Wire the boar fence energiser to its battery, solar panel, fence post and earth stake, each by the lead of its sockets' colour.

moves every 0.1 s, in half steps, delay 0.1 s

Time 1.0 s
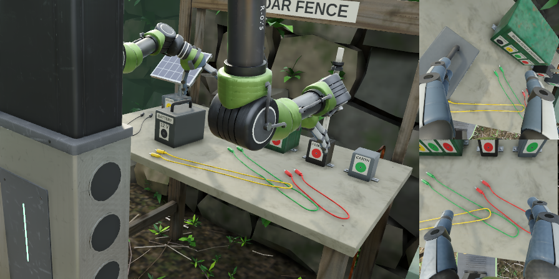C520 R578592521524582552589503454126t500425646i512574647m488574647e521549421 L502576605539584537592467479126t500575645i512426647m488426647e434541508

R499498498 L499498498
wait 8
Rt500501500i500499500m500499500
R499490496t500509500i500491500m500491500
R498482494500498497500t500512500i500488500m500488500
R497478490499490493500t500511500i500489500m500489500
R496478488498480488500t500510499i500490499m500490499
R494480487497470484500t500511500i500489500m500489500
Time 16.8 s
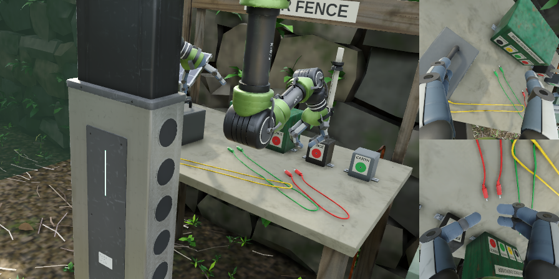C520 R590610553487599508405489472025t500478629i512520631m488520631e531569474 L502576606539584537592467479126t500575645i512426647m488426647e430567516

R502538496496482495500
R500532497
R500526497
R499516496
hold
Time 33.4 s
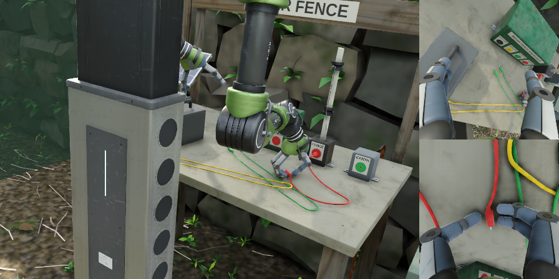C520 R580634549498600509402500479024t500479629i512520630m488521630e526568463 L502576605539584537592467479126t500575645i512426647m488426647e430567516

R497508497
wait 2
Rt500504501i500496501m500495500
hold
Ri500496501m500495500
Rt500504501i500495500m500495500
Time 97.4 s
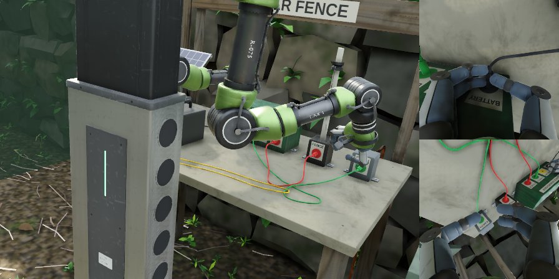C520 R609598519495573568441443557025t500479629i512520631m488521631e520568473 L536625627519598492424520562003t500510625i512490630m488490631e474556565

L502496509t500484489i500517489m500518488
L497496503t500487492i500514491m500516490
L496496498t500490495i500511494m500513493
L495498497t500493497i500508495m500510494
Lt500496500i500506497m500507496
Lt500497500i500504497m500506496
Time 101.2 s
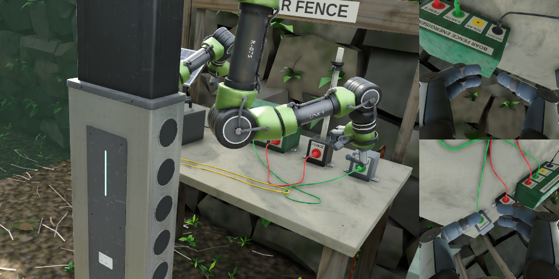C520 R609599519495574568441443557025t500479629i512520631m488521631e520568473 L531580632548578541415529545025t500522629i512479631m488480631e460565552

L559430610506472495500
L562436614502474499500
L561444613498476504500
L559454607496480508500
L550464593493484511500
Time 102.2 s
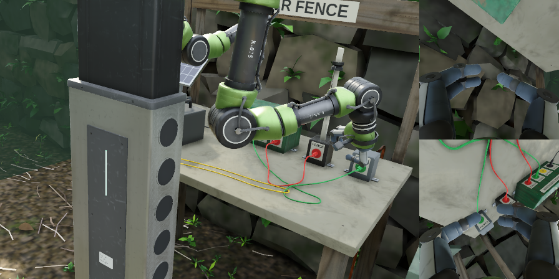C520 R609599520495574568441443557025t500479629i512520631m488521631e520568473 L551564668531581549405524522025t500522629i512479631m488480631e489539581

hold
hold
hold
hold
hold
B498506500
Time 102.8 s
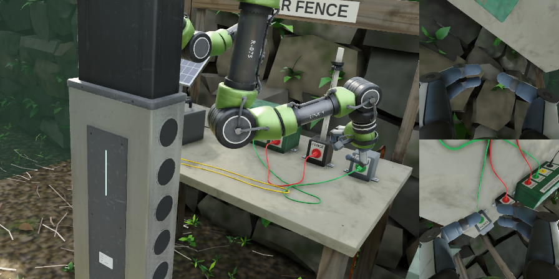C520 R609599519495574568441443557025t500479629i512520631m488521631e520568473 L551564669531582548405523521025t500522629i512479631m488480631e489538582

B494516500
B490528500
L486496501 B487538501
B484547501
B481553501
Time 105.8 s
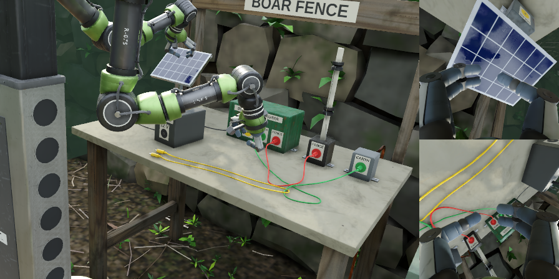C520 R538601536494574568440443557025t500479629i512520631m488521631e449571489 L478564685531582548405523521025t500522629i512479631m488480631e418541598

R499546498e503548500 Le512530511
R497546500e503550500 Le512532511
R497546500e503550500 Le512532511
R497542500e503546500 Le510528510
R499536498e503540500 L499498498e509524508
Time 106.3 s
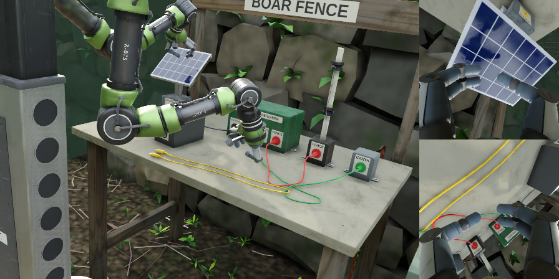C520 R538611536494573568441443557025t500479629i512520631m488521631e448581489 L479564685531582548405523521025t500522629i512479631m488480631e420548600

R499528498e503530500 Le508518506
R499518498e503520500
hold
hold
hold
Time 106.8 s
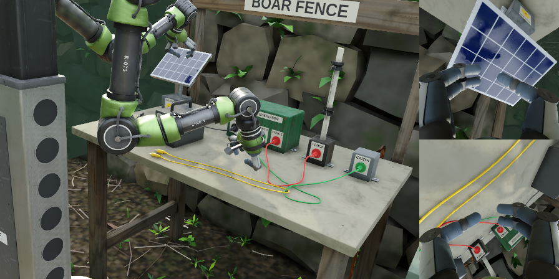C520 R538616536494573568440443557025t500479629i512520631m488521631e449585489 L479564685531582548405523521025t500522629i512479631m488480631e421550601

hold
R496492495 L493494495503500497500
R496484488 L490488490505500493500
R495472484 L482486484508502491500
R495462481 L472490479510502490500
R497456484503500500500 L459504474509504492500
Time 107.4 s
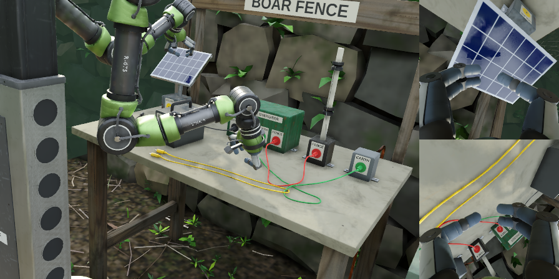C520 R537613534494573568440443557025t500479629i512520631m488521631e449585489 L477562683533580550406525522025t500522629i512479631m488480631e419554598

R499452486 L446520475506504495500
R502450490 L434542479
R503450495503500500500 L426562483498502504500
R506454501 L422580486494502508500
R508456504503500500500 L419590489489502512500
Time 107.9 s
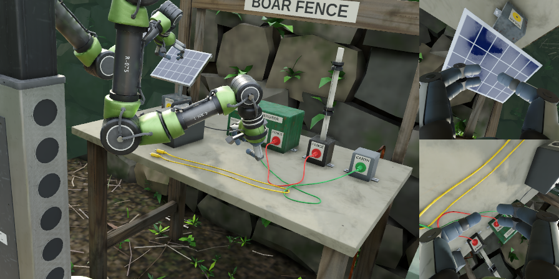C520 R538604532494572569441442556025t500479629i512520631m488521631e452586490 L466569679536578552407526525025t500522629i512479631m488480631e408565592

R509460508504500502500 L418598492486500514500
R510464510 L421602495483500517500
R509470511 L425606497481498518500
R509476511503500500500 L429606499480498519500
R509482511 L436604501477498519500
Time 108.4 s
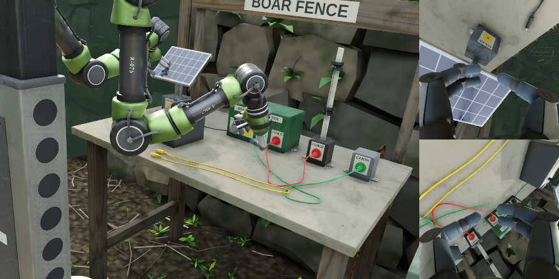C520 R540596534494571570441441555025t500479629i512520631m488521631e458586491 L450590678528586543405519523025t500522629i512479631m488480631e399571589

R508488509503502500500 L442602501475500520500
R505494506 L447596502474500519500
R504498505 L454592501474500519500
R501502502 L463584502472498520500
L470578501472498520500
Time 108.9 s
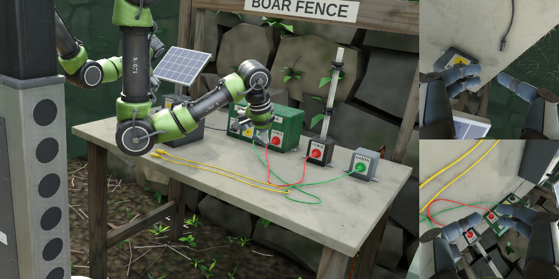C520 R542595536494570571442440555025t500479629i512520631m488521631e460586492 L439610678515595527402510520025t500522629i512479631m488480631e398570592

L477564501474498519500
L484550500477498516500
R499500498 L490534500482498512500
L494524499488500510500
L497512500492500506500
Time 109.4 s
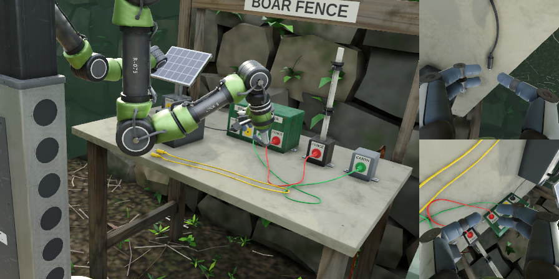C520 R542595536494570571442440555025t500479629i512520631m488521631e460586492 L436621678504599512402502518025t500522629i512479631m488480631e401566598

hold
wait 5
R497498500
hold
hold
L499516498500498500500
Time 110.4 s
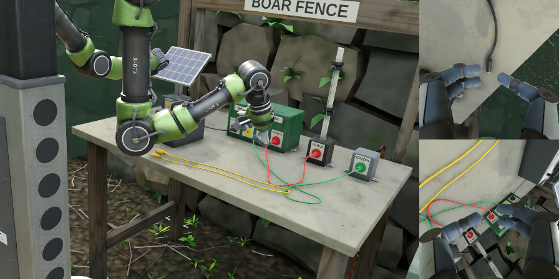C520 R542595536494570571442440555025t500479629i512520631m488521631e460586492 L435623678501600508402500518025t500522629i512479631m488480631e402564600

L499532498500494500500
L500544497
L502546499502494499500
L499542498
L499538498
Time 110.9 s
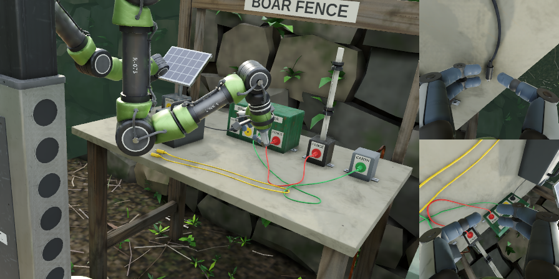C520 R542595536494570571442440555025t500479629i512520631m488521631e460586492 L436631678501600509401500514025t500522629i512479631m488480631e403562601

L499530498
L499522498
L499514498
hold
hold
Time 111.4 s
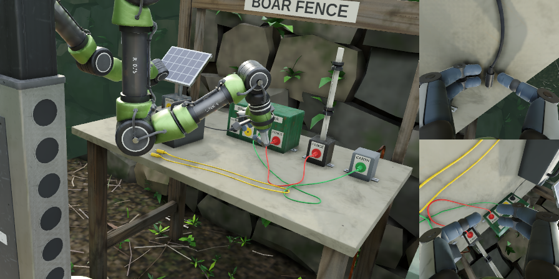C520 R542595536494570571442440555025t500479629i512520631m488521631e460586492 L436634678501600509401500514025t500522629i512479630m488480631e404561602

hold
hold
Lt500496501i500504500m500505499
Lm500505500
Li500504501m500505500
L497508497499500498500t500497501i500504501m500505500
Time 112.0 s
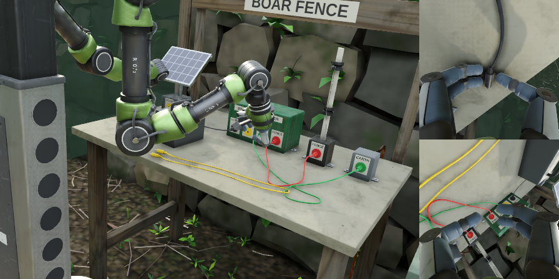C520 R542595536494570571442440555025t500479629i512520631m488521631e460586492 L436634679501600509401500514018t500518628i512483630m488484631e404561602

Lt500497502i500504501m500505500
Lt500497502i500504501m500505500
Lt500497502i500504501m500505500
Lt500496501i500505500m500505500
Lt500501501i500505500m500500499
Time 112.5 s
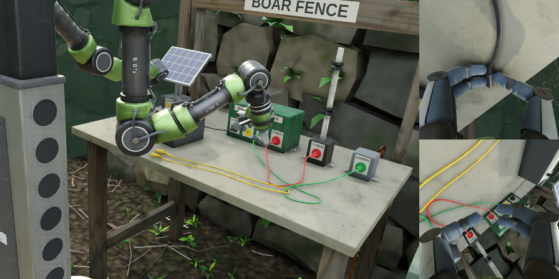C520 R542595536494570571442440555025t500479629i512520631m488521631e460586492 L435634679501600509401500514008t500515629i512489631m488490631e404561602

Lt500500501i500501500m500501499
Lt500498499i500501499m500503498
Lt500495498i500502499m500506498
Lt500493497i500503498m500507497
Lm500506497
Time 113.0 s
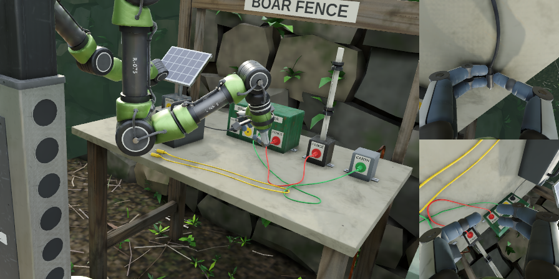C520 R542595536494570571442440555025t500479629i512520631m488521631e460586492 L436635679501600509401500514006t500514628i512490630m488491631e404561602

hold
Li500504499
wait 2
R498496501 L499504496503500497500t500492496i500506497m500508496
R502490506500498497500 L499500496508500494500t500490495i500507497m500509495
R512486524499496496500 L498492494514500491500i500507496
R522482549501494494500 L496482493518500488500
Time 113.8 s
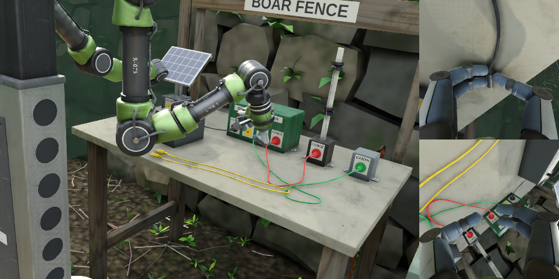C520 R542594537494570571441440554025t500479629i512520631m488521631e461586492 L436635678503599511401502513005t500513627i512491629m488491631e402564600

R531484583499492496500 L497468490523502484500
R537484609499490496500 L497454484525502480500
R537488627497488497500 L498446476522504477500
R529490637496488498500 L499442467521504475500
R520494641494488499500 L500440453520506474500
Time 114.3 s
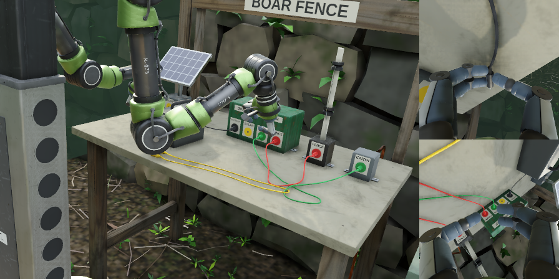C520 R549592555492571570436443551025t500479629i512520631m488521631e475585498 L436627676515595525402512516005t500513627i512490629m488491631e393574587

R510498645496490501500 L501440438518510472500
R500502645494490502500 L504444419513514471500
R490506643494490502500 L507448404508516472500
R479508641491492502500 L510456389503520472500
R467512640491492502500 L512466379500524474500
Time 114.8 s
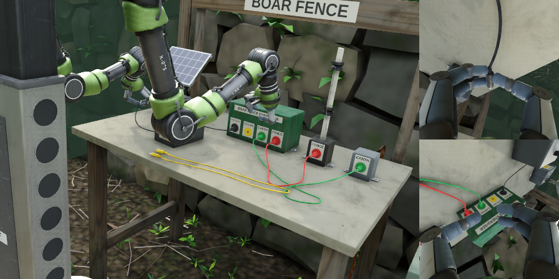C520 R550592585485574565433444549025t500479629i512520631m488521631e486580512 L438616662535588533407528525005t500513627i512490629m488491631e382583570

R456516636490492503500 L514474372495526475500
R444522631487492503500 L517482370492528478500
R432526625487492503500 L518490367488530482500
R423530617484492503500 L519496368487532485500
R414538609484490503500 L520502370484534487500
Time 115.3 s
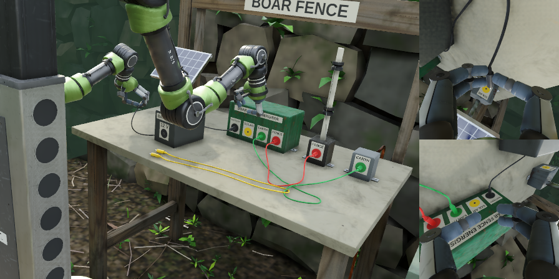C520 R540597612480579558432447550025t500479629i512520631m488521631e488575527 L442612636553582521419543540005t500513627i512490629m488491631e371586554

R406544600481490502500 L522506371483534488500
R399552585480490504500 L523512376482534491500
R395560573477490503500 L525516379481534492500
R396568556475488505500 L526518383481534495500
R404576540471488506500 L528520389481534495500
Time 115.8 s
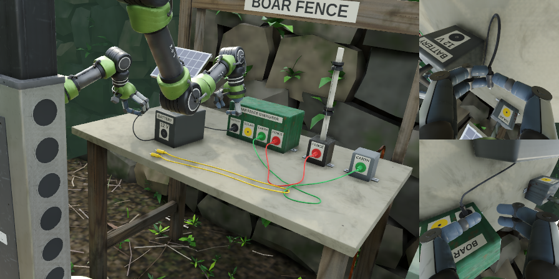C520 R521608630474586544429452552025t500479629i512520631m488521631e484569540 L447614610561579499433553552005t500513627i512490629m488491631e363586546

R421578520468488508500 L529524396479532496500
R439572508466492512500 L531526402479532499500
R460556499466494512500 L534530413479530499500
R479536496466496512500 L538532423480528501500
R490518498470498511500 L537530441484522503500
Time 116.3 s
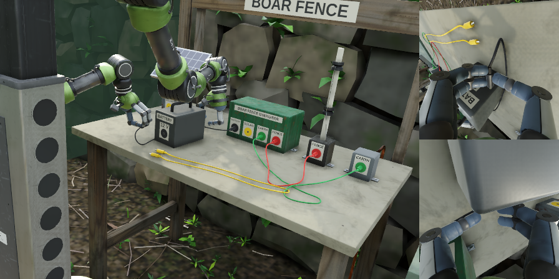C520 R507622633466592522429460557025t500479629i512520631m488521631e483561552 L453619590559576474445561557005t500513627i512490629m488491631e361586546

R497508497475500510500 L535528461488516504500
R497502497481500508500 L531522478494510505500
R499500496485500504500 L524516491497506505500
L515508496
hold
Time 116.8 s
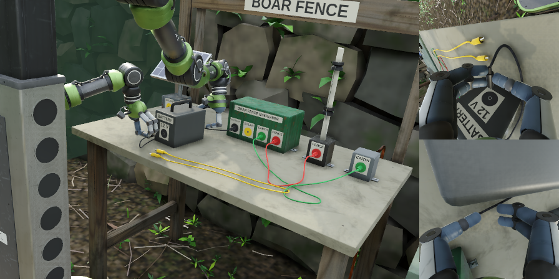C520 R506624633461592507430465563025t500479629i512520631m488521631e486551560 L460624583554576464449564558005t500513627i512490629m488491631e366586550

hold
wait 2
L500500500
R497498497
R490498490
R483498483
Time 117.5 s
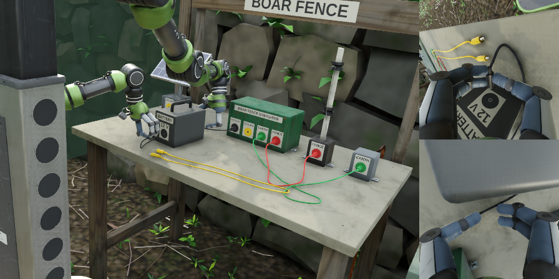C520 R506624633461592506430466563025t500479629i512520631m488521631e486552560 L460624583553576464449563558005t500513627i512490629m488491631e367586550

R479500478
R479498478
R482498481
R486498486
hold
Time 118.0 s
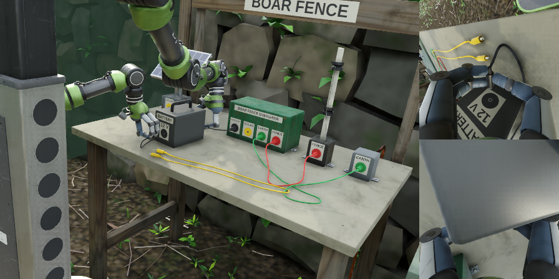C520 R502624629461592506430466563025t500479629i512520631m488521631e483558555 L460624583553576464449563558005t500513627i512490629m488491631e367586550

hold
Ri500501500
L497498497
hold
hold
L505498506
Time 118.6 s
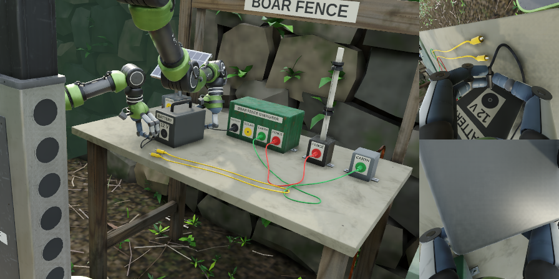C520 R502624629461592507431466563025t500479629i512520631m488521631e483558555 L460624584553576464449563558005t500513627i512490629m488491631e366586550

Ri500502500 L513498515502502499500
L519498523
L520498525502504499500
R495498494 L516498520
L511498514
